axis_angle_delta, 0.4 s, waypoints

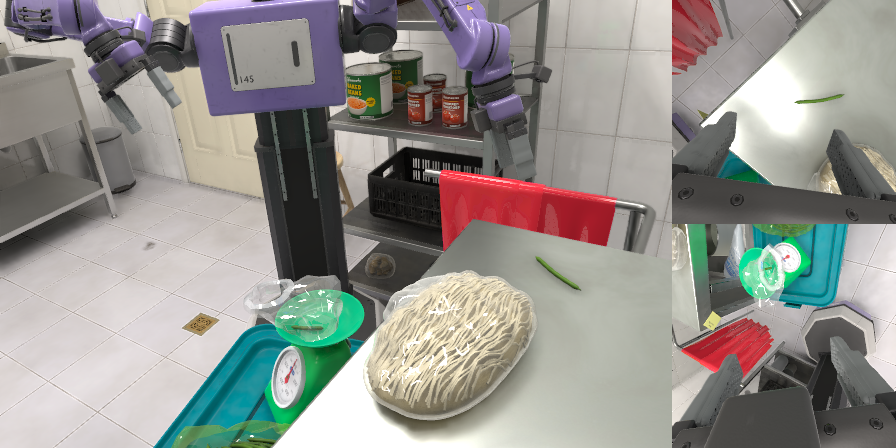R 426 -185 1098, 10 43 -90, -13 -89 -44, 94. L 522 463 980, 18 27 -95, 98 6 20, 94. Camera 1418 207 1384, -87 -6 -48, -2 100 -9

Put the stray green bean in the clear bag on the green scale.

right position: 0.0 0.0 0.0
left position: 3.2 1.5 -3.6; rotation: 0.24 0.03 -0.97 27.9
